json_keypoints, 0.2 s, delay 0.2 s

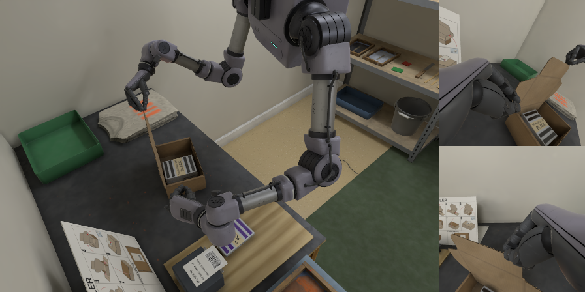R 513 -124 313, -1 66 -75, 99 11 8, 0, tips 14 39 124, 21 49 125, 5 49 125, -11 51 122, -29 52 110. L 458 207 199, -20 -89 -41, -95 27 -13, 0, tips 15 -40 125, 21 -52 126, 5 -51 126, -11 -51 122, -40 -102 103. Base. Camera 503 819 978, -20 -68 -70, -94 33 -6
{"right": {"points": [514.8, -203.2, 403.4, 503.4, -124.9, 312.5, 523.2, -122.7, 314.2], "thumb": [13.7, 38.9, 123.8], "index": [20.5, 48.6, 125.0], "middle": [5.0, 49.4, 124.9], "ring": [-11.1, 50.5, 121.8], "little": [-29.1, 52.0, 109.5]}, "left": {"points": [481.7, 314.3, 248.1, 448.5, 210.1, 197.8, 467.5, 204.6, 200.4], "thumb": [15.0, -40.0, 125.1], "index": [20.8, -51.7, 125.7], "middle": [5.0, -50.7, 125.6], "ring": [-11.1, -51.2, 121.7], "little": [-39.7, -101.8, 103.3]}, "base": [0.0, 0.0, 0.000]}

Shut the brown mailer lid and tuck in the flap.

{"right": {"points": [477.5, -197.7, 385.7, 472.2, -119.1, 294.6, 491.9, -116.8, 297.6], "thumb": [15.3, 47.4, 121.6], "index": [20.5, 44.6, 123.0], "middle": [5.0, 45.2, 124.2], "ring": [-11.1, 46.5, 121.8], "little": [-28.1, 48.0, 109.5]}, "left": {"points": [508.5, 308.8, 214.7, 485.3, 193.3, 189.9, 505.5, 190.8, 190.9], "thumb": [16.4, -54.5, 118.8], "index": [19.7, -42.4, 122.3], "middle": [5.0, -46.2, 122.8], "ring": [-11.6, -51.6, 121.7], "little": [-39.7, -100.8, 104.3]}, "base": [-0.1, 0.0, 0.000]}
